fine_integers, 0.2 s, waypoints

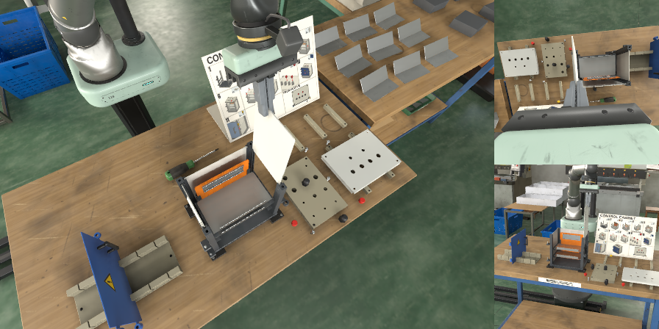R 688 256 398, 29 1 -96, 1 -100 -1, 1. Base. Camera 933 60 750, -40 26 -88, 52 86 2
68816,25620,39805,-31004,-173,-4628,123,0,0,0

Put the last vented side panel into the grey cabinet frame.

68816,25620,34805,-30986,-170,-4645,0,-7,1,2
